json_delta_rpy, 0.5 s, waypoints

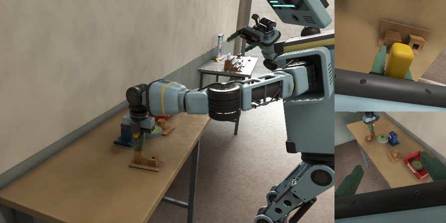R 384 -55 416, 37 83 -41, 92 -27 28, 110. L 486 586 84, 3 1 -100, -94 -34 -3, 17. Base. Camera -107 1252 593, 53 -76 -38, -81 -58 3

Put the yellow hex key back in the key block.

{"right": {"position": {"x": 0.3, "y": 0.2, "z": -0.9}, "rotation": {"roll": -0.1, "pitch": 0.1, "yaw": -0.1}}, "left": {"position": {"x": -0.5, "y": 1.0, "z": 0.9}, "rotation": {"roll": 0.0, "pitch": -0.1, "yaw": 0.0}, "grip": 0.29}, "base": {"forward": 0.1, "left": 0.1, "turn_left": 0.0}}
